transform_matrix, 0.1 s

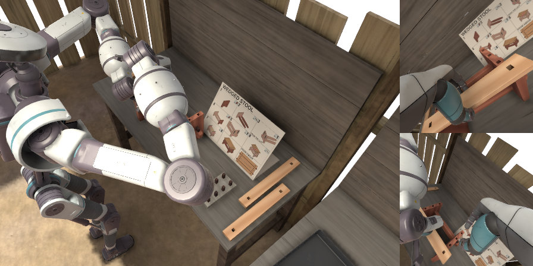R 483 -143 480, 1 0 -100, 91 42 0, 16, tips 21 32 153, 23 84 155, 8 54 93. L 490 -11 201, 0 13 -99, -100 -2 0, 47, tips 21 -25 153, 30 -91 154, 5 -92 154. Base. Camera 52 -949 1323, 37 48 -79, 79 -62 0
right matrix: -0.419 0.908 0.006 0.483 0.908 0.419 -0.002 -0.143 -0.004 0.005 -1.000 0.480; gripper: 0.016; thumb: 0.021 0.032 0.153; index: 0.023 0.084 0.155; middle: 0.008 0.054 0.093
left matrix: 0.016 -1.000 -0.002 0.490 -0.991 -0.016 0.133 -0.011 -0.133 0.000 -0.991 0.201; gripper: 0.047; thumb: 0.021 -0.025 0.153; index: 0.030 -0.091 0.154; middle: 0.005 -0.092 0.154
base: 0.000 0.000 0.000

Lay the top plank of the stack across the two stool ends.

right thumb: 0.021 0.033 0.153; middle: 0.009 0.054 0.093
left matrix: 0.017 -1.000 -0.002 0.489 -0.991 -0.018 0.133 -0.011 -0.133 0.000 -0.991 0.199; gripper: 0.032; thumb: 0.021 -0.030 0.153; index: 0.030 -0.087 0.154; middle: 0.005 -0.090 0.154
